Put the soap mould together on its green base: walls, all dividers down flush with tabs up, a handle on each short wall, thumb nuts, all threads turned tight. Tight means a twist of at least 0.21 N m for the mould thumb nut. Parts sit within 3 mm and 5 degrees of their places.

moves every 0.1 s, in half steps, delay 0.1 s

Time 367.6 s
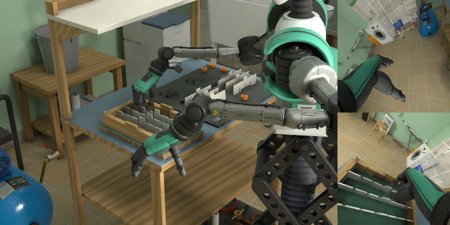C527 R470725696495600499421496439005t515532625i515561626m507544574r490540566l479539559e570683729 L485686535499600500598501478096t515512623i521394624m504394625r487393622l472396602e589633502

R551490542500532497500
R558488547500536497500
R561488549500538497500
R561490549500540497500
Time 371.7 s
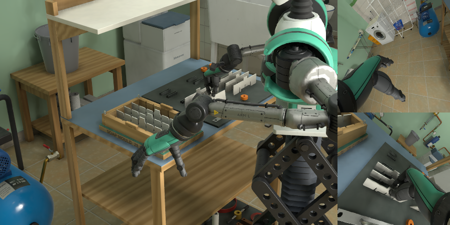C527 R535737750501600501431500573000t515538625i516555626m507544574r490540566l479539559e636672734 L485686535499600500598501478096t515512623i521394624m504394625r487393622l472396602e589633502

R500476500t501508497i501492497m500500497r500500497l500500498
R500464500t501509496i501495497l501500497
R500456500t501509497i501497498m500500497r500500497
R501458499i500498498m500500497r500500497l501501498
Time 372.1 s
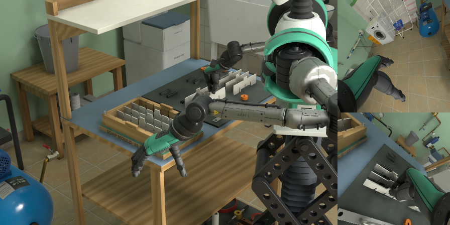C527 R535733750501600501432500573000t515538625i517551625m507544571r490540563l479539557e636671734 L485686535499600500598501478096t515512623i521394624m504394625r487393622l472396602e589633502

R500466497i500498498m500500497l500500498e503488506
R500482500i500498498m500500497r500500497l500500498
hold
Ri500498498m500500497r500501498l500501498
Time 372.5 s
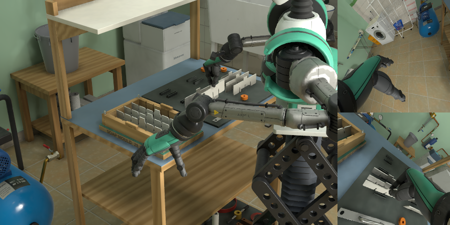C527 R535726749501600501432500573000t515538625i517551625m507544568r490540560l479539555e637669735 L485686535499600500598501478096t515512623i521394624m504394625r487393622l472396602e589633502

hold
R500496500
R501478499r500501499l500501499
R500458497
